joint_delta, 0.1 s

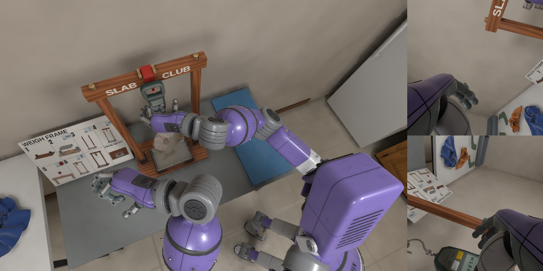R joints 127 16 -55 81 32 -85 -31, 677 -87 1337, 72 -58 -37, 62 79 -3, 81, tips 17 -8 124, 24 94 126, 5 82 127, -10 41 66. L joints 138 21 -51 80 27 -108 2, 595 196 1415, 40 62 -67, -91 22 -35, 70, tips 15 -4 125, 23 -89 126, 7 -89 125, -10 -40 66. Torso joints 415. Base. Camera 398 168 1946, 17 -37 -92, -87 -49 3

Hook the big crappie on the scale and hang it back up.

R512492504555504437530508t499497499i499500500m501511498r500500499 Lt500500500i500500500m500499500r500500499 B500500500
